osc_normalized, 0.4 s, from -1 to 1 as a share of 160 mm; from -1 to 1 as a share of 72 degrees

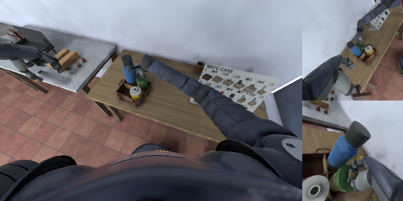R 635 18 167, 0 1 -100, 97 24 1, 14, tips 15 33 123, 24 61 125, 6 62 124, -10 42 56, -22 42 51. L 455 389 400, 0 -1 -100, -64 77 -1, 56, tips 15 -11 125, 24 -82 125, 6 -82 125, -10 -40 66, -21 -40 59. Base. Head -5 60. Camera 117 -5 705, 50 -4 -87, -9 -100 0

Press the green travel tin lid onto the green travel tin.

[-0.005, -0.007, -0.132, -0.007, 0.000, 0.000, 1.00, 0.000, 0.000, 0.000, 0.000, 0.000, 0.000, 0.000, 0.000, 0.000, 0.000, 0.000, 0.000, 0.000, 0.000, 0.000, 0.000, 0.000, 0.000, 0.000, 0.000, 0.000, -0.17, 0.000, 0.000, 0.000, 0.000, 0.000, 0.000, 0.000, 0.000, 0.000, 0.000, 0.000, 0.000, 0.000, 0.000, 0.000, 0.000, 0.000, 0.000, 0.000, 0.000]
